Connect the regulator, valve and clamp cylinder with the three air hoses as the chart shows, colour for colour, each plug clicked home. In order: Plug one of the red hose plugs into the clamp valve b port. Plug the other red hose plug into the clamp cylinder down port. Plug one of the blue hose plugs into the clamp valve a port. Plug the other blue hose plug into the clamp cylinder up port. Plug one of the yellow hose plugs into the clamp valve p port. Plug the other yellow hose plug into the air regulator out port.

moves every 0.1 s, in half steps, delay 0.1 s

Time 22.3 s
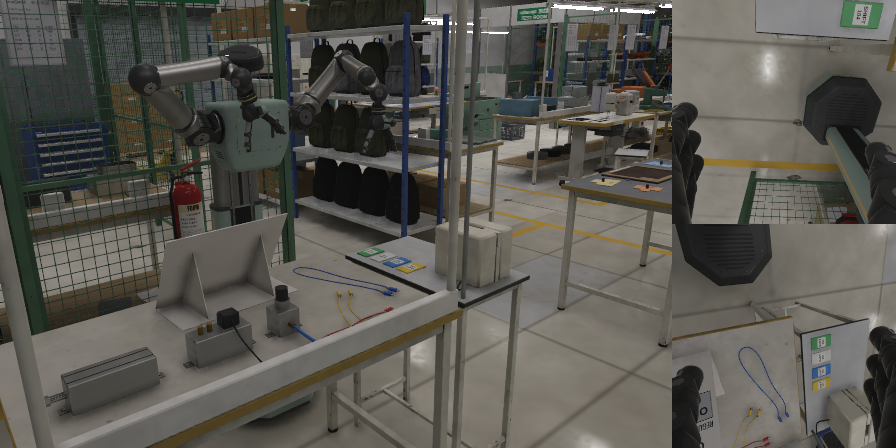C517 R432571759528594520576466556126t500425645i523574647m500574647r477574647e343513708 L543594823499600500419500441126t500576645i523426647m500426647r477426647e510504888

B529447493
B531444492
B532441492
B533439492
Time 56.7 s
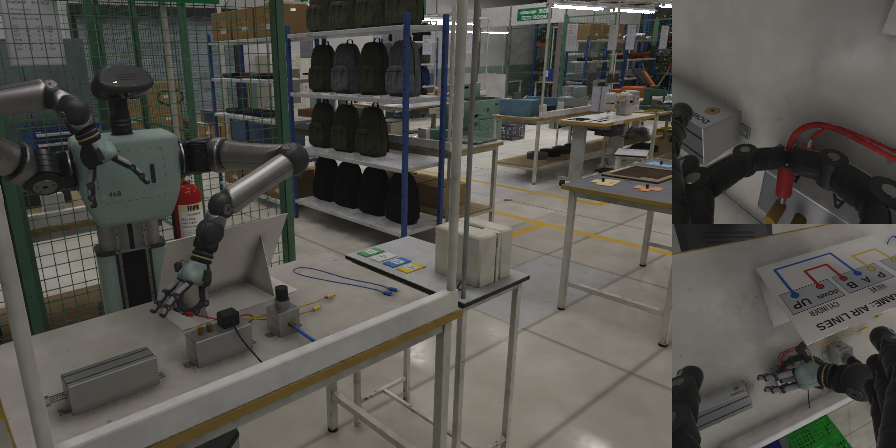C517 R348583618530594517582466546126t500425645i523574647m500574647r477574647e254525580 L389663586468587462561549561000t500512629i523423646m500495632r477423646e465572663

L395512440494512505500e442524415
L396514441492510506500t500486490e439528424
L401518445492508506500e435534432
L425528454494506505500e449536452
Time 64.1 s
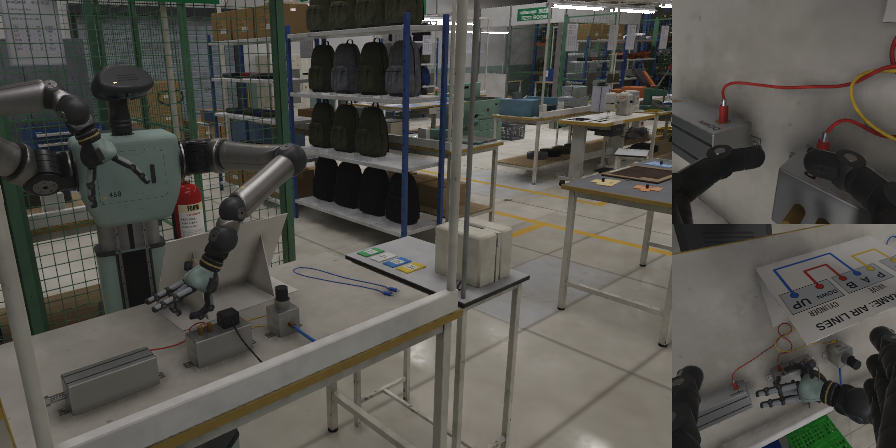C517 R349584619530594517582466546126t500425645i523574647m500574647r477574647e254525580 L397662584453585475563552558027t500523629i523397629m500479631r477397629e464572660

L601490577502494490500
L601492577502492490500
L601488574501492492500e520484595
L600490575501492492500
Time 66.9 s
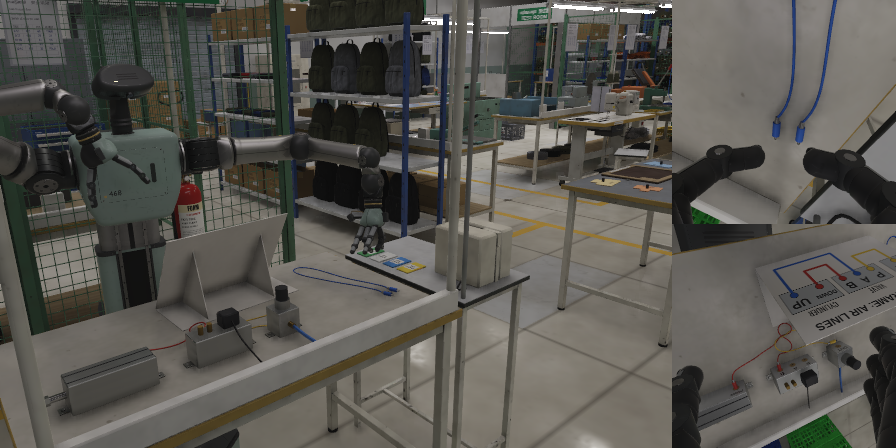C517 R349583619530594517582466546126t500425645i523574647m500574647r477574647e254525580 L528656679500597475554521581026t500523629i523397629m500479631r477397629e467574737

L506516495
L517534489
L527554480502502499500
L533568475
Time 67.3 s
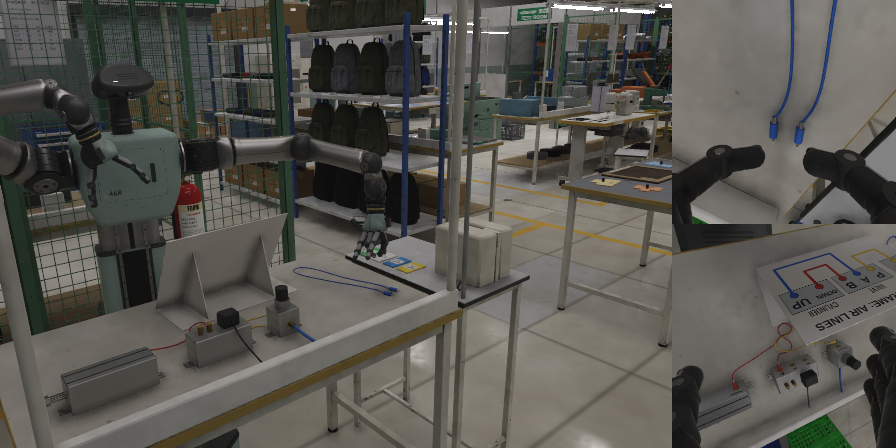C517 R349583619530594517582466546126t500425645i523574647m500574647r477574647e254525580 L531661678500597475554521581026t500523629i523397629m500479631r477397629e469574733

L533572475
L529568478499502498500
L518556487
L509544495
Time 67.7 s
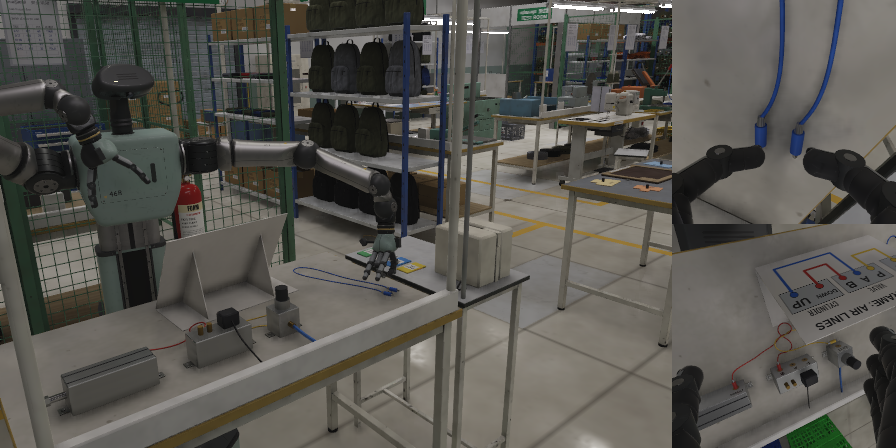C517 R349584619530594517582466546126t500425645i523574647m500574647r477574647e254525580 L539677672499597475556521580026t500523629i523397629m500479631r477397629e473578718

L503534500
L498528501502500499500
L497524500
L499520498
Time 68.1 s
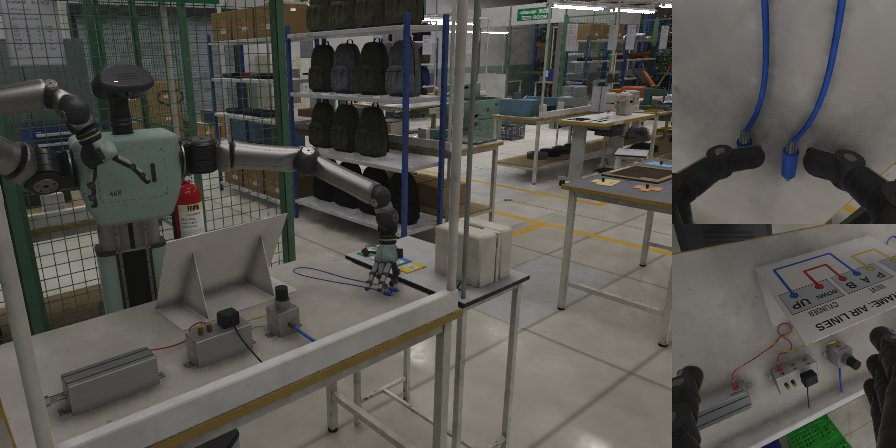C517 R349583619530594517582466546126t500425645i523574647m500574647r477574647e254525580 L540685672499597476556520580026t500523629i523397629m500479631r477397629e474583712

L498512501
hold
Lt500501501
hold
Lt500500501m500502500
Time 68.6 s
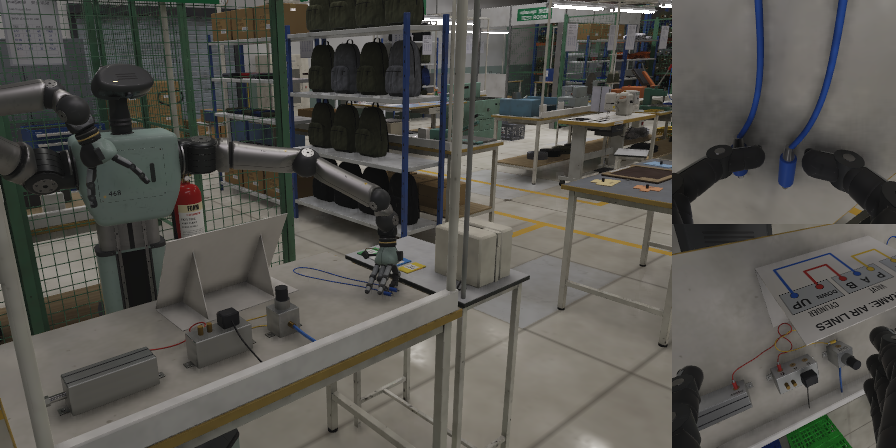C517 R349583619530594517582466546126t500425645i523574647m500574647r477574647e254525580 L540687672500597476556520581025t500522628i523397629m500479631r477397629e474584710

L498504504500500500500t500496501m500505500
L502504509502500499500
L505504512506502495500m500505500
L503504510509502492500t500498501m500505500
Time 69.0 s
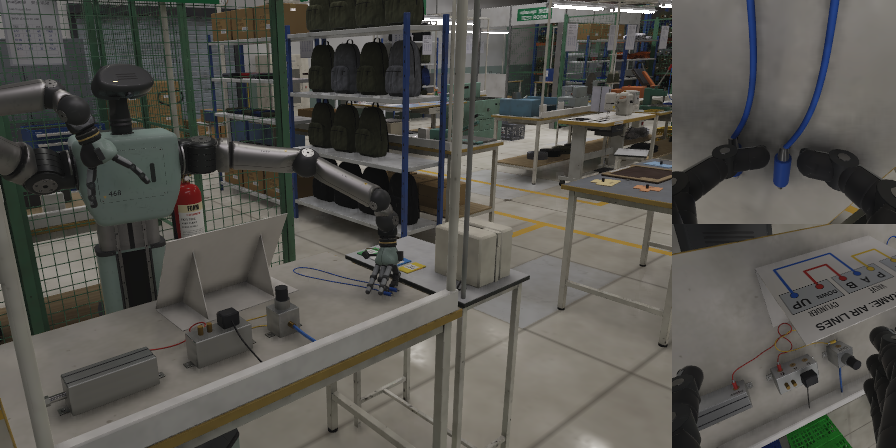C517 R349584619530594517582466546126t500425645i523574647m500574647r477574647e254525580 L541687673501598478556517581017t500518628i523397629m500483631r477397629e474584710

L502504509512500493500t500498501m500505500
L500504506512500493500m500505500
L497502503508500494500t500499502m500505500
Lt500499502m500505500
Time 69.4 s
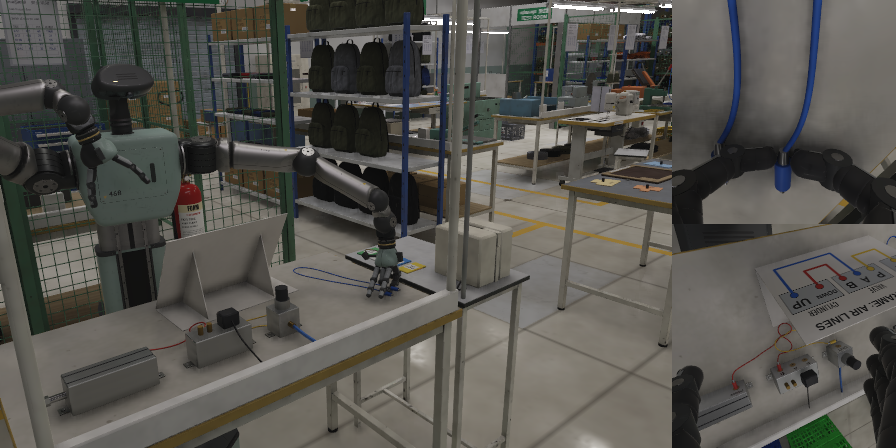C517 R349583619530594517582466546126t500425645i523574647m500574647r477574647e254525580 L541688674507599486557507582009t500514627i523397629m500488630r477397629e474583711

Lt500502501m500501499r500501501
Lt500500499i500503502m500503498r500504503
Lt500499498i500506505m500505496r500506505
L497500503t500498499i500507506r500506505
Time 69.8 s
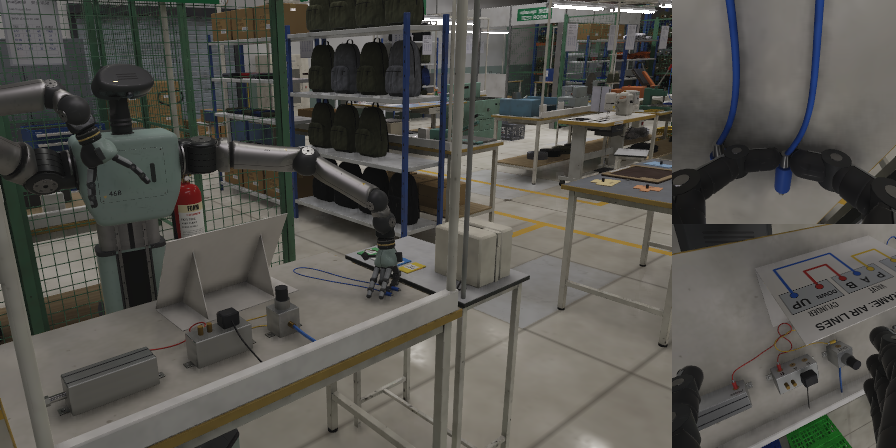C517 R349583619530594517582466546126t500425645i523574647m500574647r477574647e254525580 L542688674508599487557506582005t500513627i523399630m500490630r477399631e474583711

L497496503i500506505m500506497r500506505
L497482503t500495499i500506505m500509496r500506505
L496464501i500506505m500508497r500507505
L486448496498502501500t500497500i500507505m500504499r500507505
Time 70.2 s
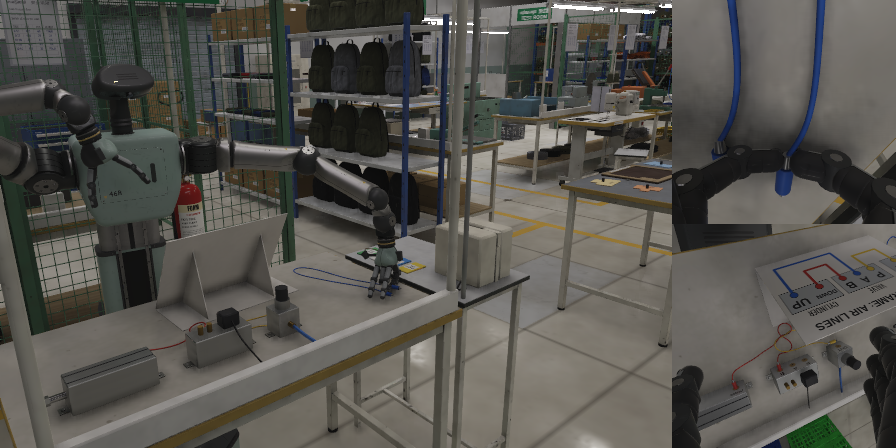C517 R349584619530594517582466546126t500425645i523574647m500574647r477574647e254525580 L542686674508599487557507582003t500513627i523405636m500493628r477406636e474583712

L473442489497504503500i500505503r500506504
L441452476495510507500r500505503
L408466462492516509500i500499499
L392476452492518512500t500496499m500505498
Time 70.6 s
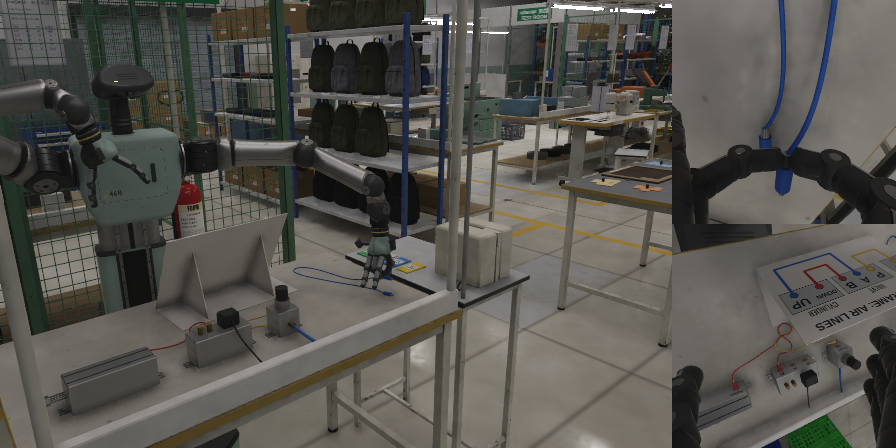C517 R349583619530594517582466546126t500425645i523574647m500574647r477574647e254525580 L532676670504599483561511578003t500513628i523415642m500492629r477413641e473578720

L388478451492520512500t500496498m500506497r500503501
L384482449490520513500t500495498i500496497m500508496r500503502
L385486450492518512500t500494497m500509495r500504502
L385488447493518514500t500493497m500510495r500504502
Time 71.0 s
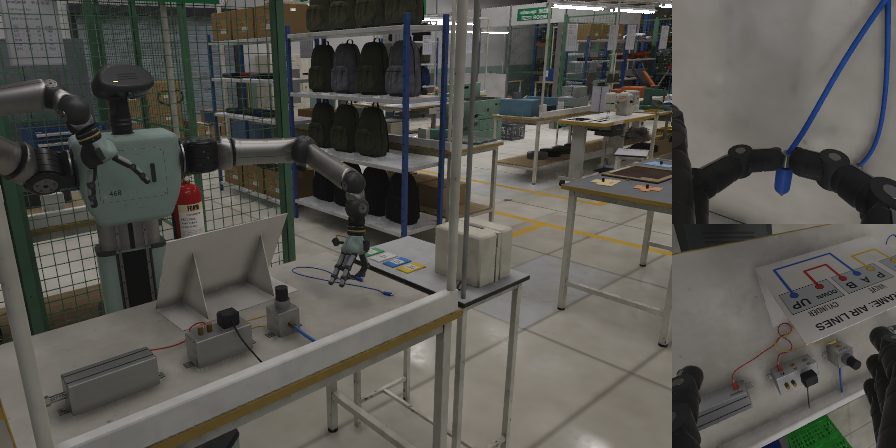C517 R349583619530594517582466546126t500425645i523574647m500574647r477574647e254525580 L508672659493597478570521568002t500513628i523415643m500493630r477416643e470576730

L384490446495518512500t500492496i500496497m500511494r500502501
L387494446496516511500r500502501e504496489
L387498446496516511500t500494497m500510495r500502501e506494479
L384498443495516509500m500509496e508496472
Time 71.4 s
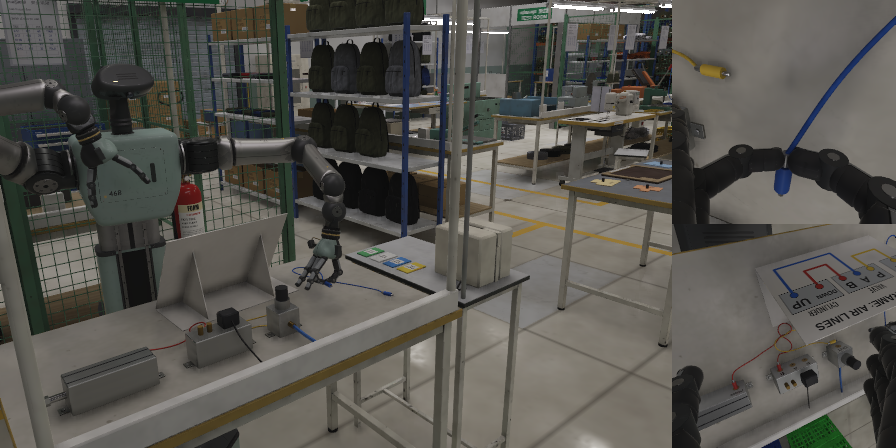C517 R349583619530594517582466546126t500425645i523574647m500574647r477574647e254525580 L483670647482595476577529558001t500512629i523416643m500493630r477419644e470576730

L387500446496514508500t500495497m500508496r500501500
L387500446498512510500t500495498m500507497r500501500
L390502444498510510500t500495497m500508496
L390502441496508508500t500496498m500506497r500501500
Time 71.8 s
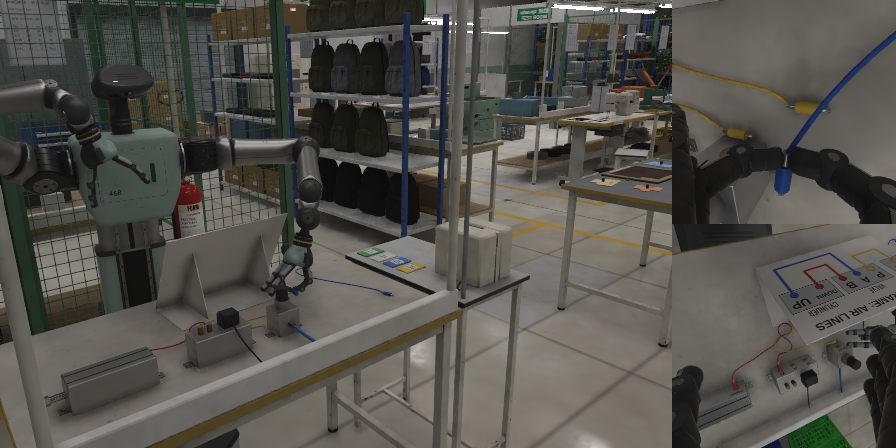C517 R349583619530594517582466546126t500425645i523574647m500574647r477574647e254525580 L458671635474593476580535549002t500512629i523416643m500493630r477421645e472576723

L392500437495504509500i500494496r500500499e512504433
L391500432495502512500r500499500
L397500433495498512500
L398502431495494512500t500495497m500508496
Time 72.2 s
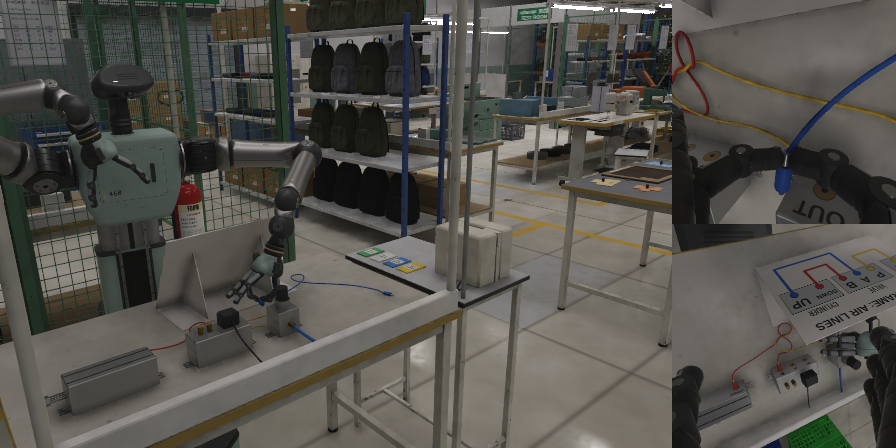C517 R349583619530594517582466546126t500425645i523574647m500574647r477574647e254525580 L435671620466590475578542546002t500512629i523415643m500493631r477421644e474577708

L399500426493492514500t500494496m500509495r500501500
L401500426493490514500t500493496i500496498m500510494e491518418
L404502426493488514500t500492495m500511493r500501500
L419512438493490511500m500512493
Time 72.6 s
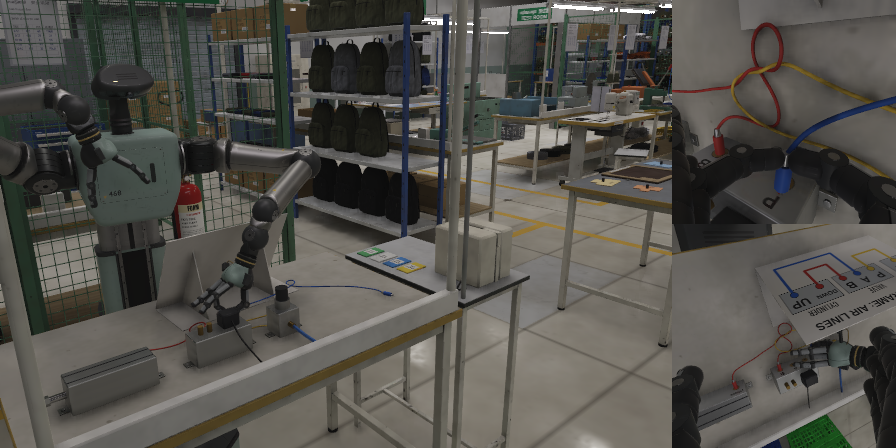C517 R349583619530594517582466546126t500425645i523574647m500574647r477574647e254525580 L413672604459586469570552549002t500512629i523413642m500493630r477422645e474582692

L437524453495492509500t500492495
L467532476i500501500r500501500
L491532495
L501520502497500500500t500493496i500502501m500510494
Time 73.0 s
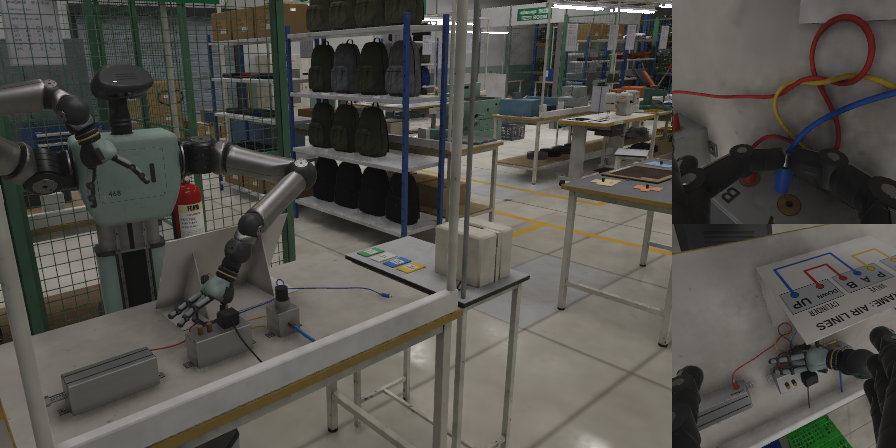C517 R348584618530594517582466546126t500425645i523574647m500574647r477574647e254525580 L402678595456583465565556551001t500512629i523412641m500493630r477422645e470588680

Lt500495497i500505503m500507496
L501500502t500496498m500505497r500499500
Li500503502r500498500
Lm500506497
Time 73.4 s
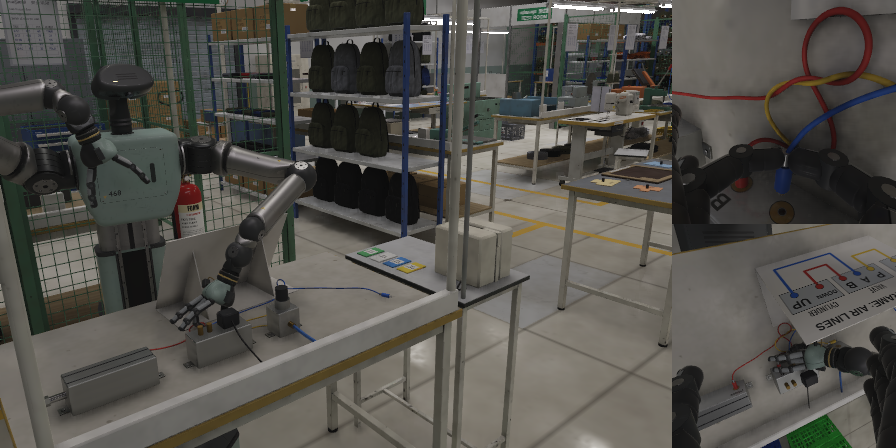C517 R349583619530594517582466546126t500425645i523574647m500574647r477574647e254525580 L402680595456582464565557550002t500512629i523417643m500493630r477422645e470590680

L498498501i500499499r500499499
hold
L499498498
Li500501500r500499500
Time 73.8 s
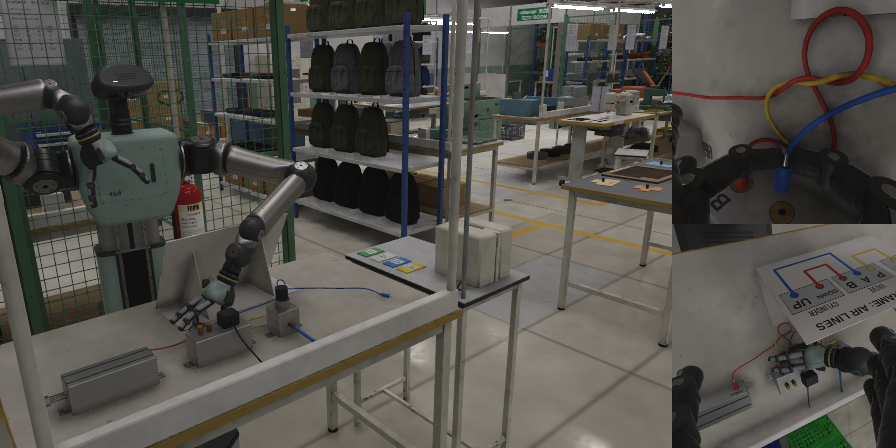C517 R349584619530594517582466546126t500425645i523574647m500574647r477574647e254525580 L402680595456582464565557550002t500512629i523417643m500493631r477421644e470590680

hold
Li500503501r500499500
hold
Lt500495497i500502501m500507496r500501500
Li500502501m500508496
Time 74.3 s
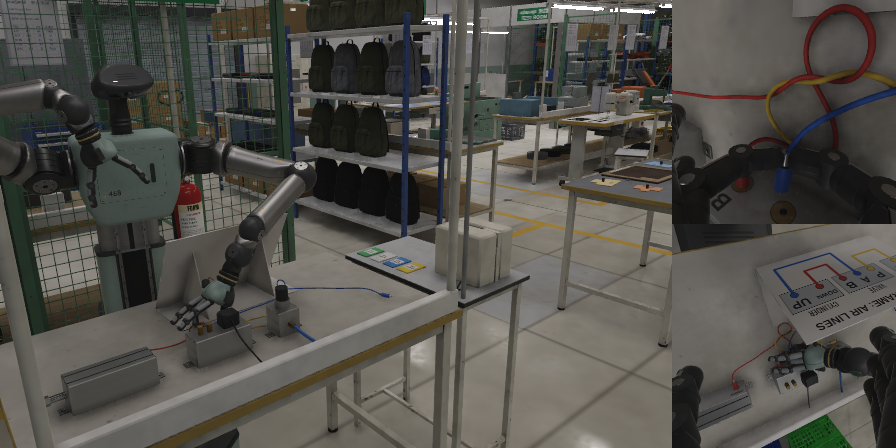C517 R349584619530594517582466546126t500425645i523574647m500574647r477574647e254525580 L402680595456582464565557550002t500512629i523419644m500493631r477420644e470590680

Li500502501r500502501
Li500502501
hold
hold
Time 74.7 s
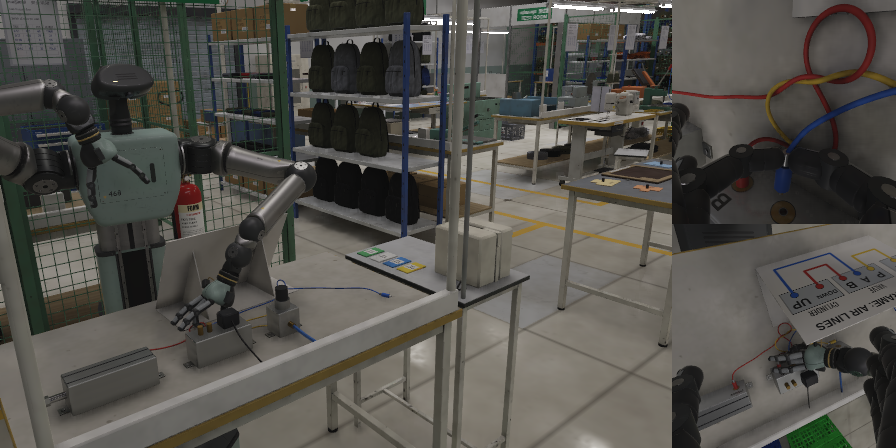C517 R349584619530594517582466546126t500425645i523574647m500574647r477574647e254525580 L402680595456582464565557550002t500512629i523421645m500493631r477422645e470590680

Li500490495r500490495
hold
Li500490494r500490495
Li500490494r500490494
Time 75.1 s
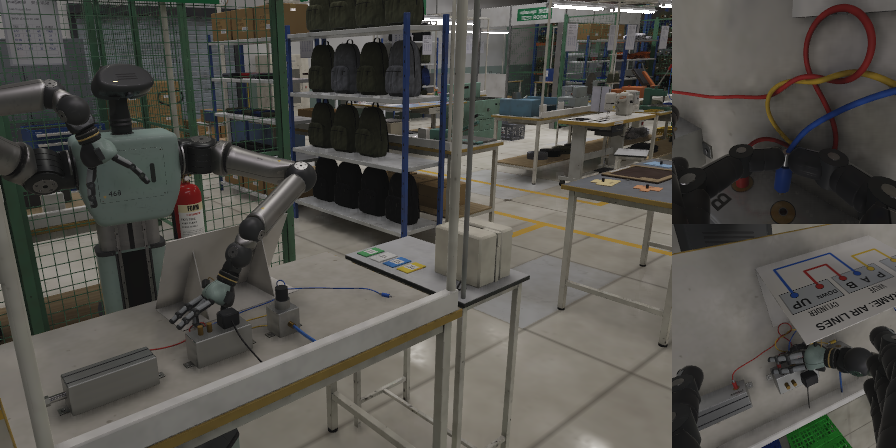C517 R349584619530594517582466546126t500425645i523574647m500574647r477574647e254525580 L402680595456582464565557550002t500512629i523413641m500493631r477414641e470590680

Li500491494r500491494
Li500491493r500491494
Li500496497r500493495
Li500496497r500494495
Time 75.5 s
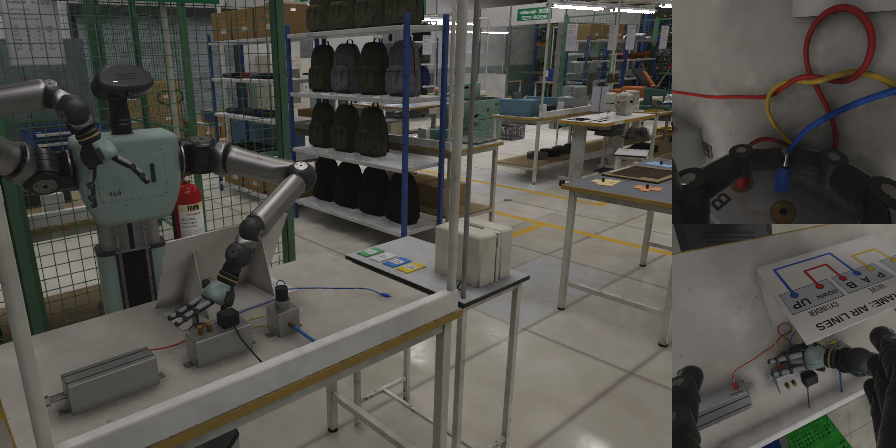C517 R349584619530594517582466546126t500425645i523574647m500574647r477574647e254525580 L402680595456582464565557550002t500512629i523405636m500493631r477404635e470590680

hold
hold
L506498495495492497500
L514500488492484494500
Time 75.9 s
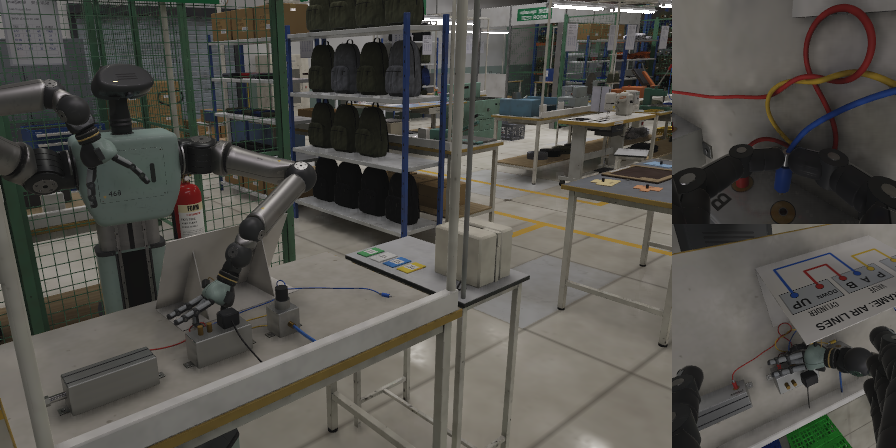C517 R349584619530594517582466546126t500425645i523574647m500574647r477574647e254525580 L402680595457582463565557551002t500512629i523401633m500493631r477402633e470590680

L512500487493488495500
L510498487496494498500
L510496487e498492488
L510496487e499492490
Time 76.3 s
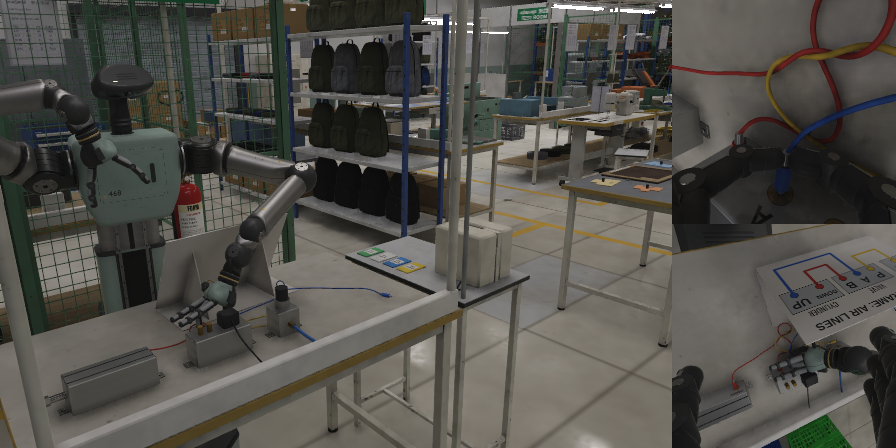C517 R349583619530594517582466546126t500425645i523574647m500574647r477574647e254525580 L405680592462582457562557553002t500512629i523401633m500493631r477402633e470591681

L513494484
L517492480i500497497r500496497
L520492478
L523492475i500497497
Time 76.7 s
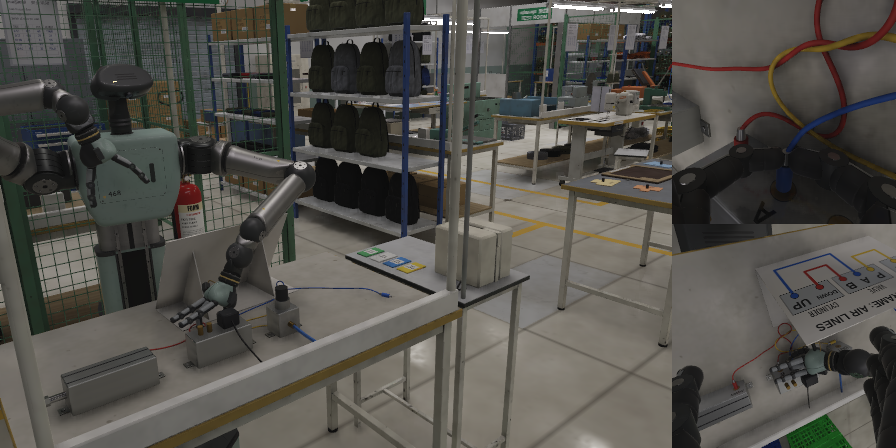C517 R348583619530594517582466546126t500425645i523574647m500574647r477574647e254525580 L405679590461582458562557553002t500512630i523401632m500493630r477400632e470590680

Lm500506497r500497497
L520492480
hold
hold
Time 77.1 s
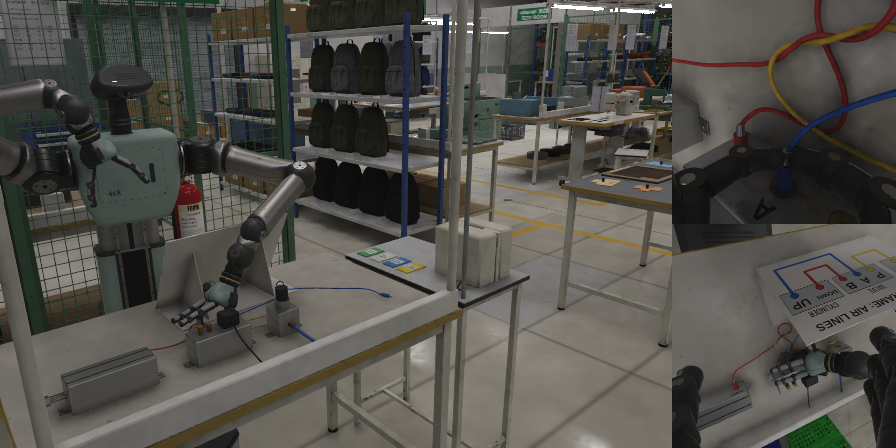C517 R348583619530594517582466546126t500425645i523574647m500574647r477574647e254525580 L406679590461582458563557553002t500512630i523401633m500493630r477397629e470590679

L512494487
L508496494
L502498499
L498498504
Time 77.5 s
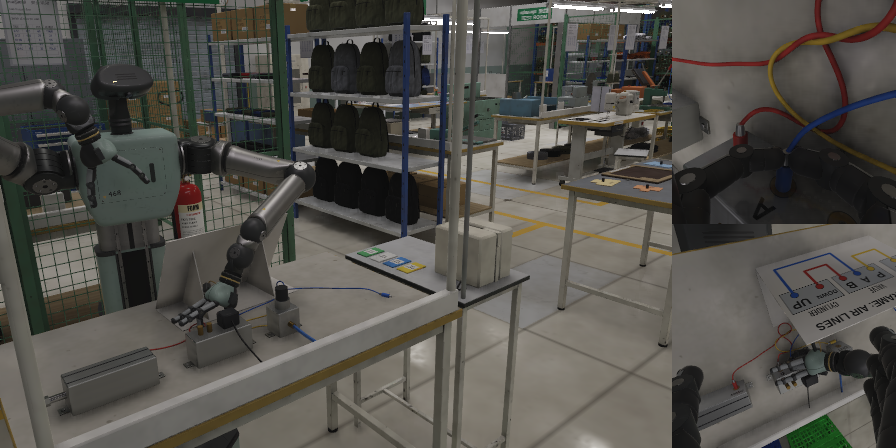C517 R349584619530594517582466546126t500425645i523574647m500574647r477574647e255525580 L406680590461582457562557553002t500512630i523401633m500493630r477397628e470590679

L497498505
hold
hold
hold
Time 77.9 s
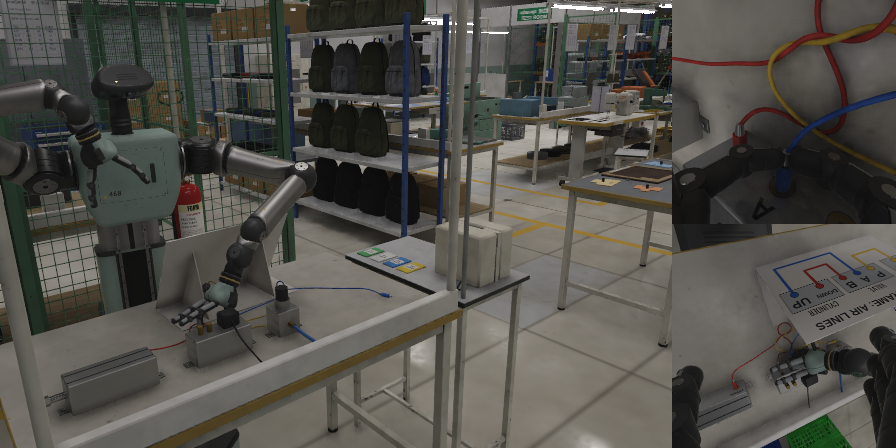C517 R349584618530594517582466546126t500425645i523574647m500574647r477574647e254525580 L406680590462582457562557553002t500512630i523401633m500493630r477397628e470590680

Lt500499499i500497498m500497500r500501501
L498498501t500503499m500492500
Lt500508500i500496496m500487500
L498498501t500512499m500485500
